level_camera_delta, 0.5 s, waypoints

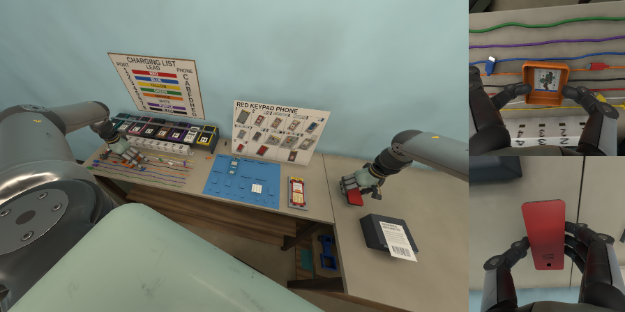R 522 625 318, 1 100 1, -98 0 22, 50, tips 0 -35 145, 23 33 146, 0 33 146, -23 33 146. L -564 664 522, 0 100 0, -94 0 35, 44, tips 0 32 129, 23 -101 130, 0 -30 131, -23 -102 130. Base. Head 27 50. Camera 688, 0 77 64, 100 0 0

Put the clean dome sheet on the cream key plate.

R500499500500500500485t500532490i500482495m500482495r500482495 L500476499500501500501t500500500i500499499m500501500r500499499 B500500500 E500500
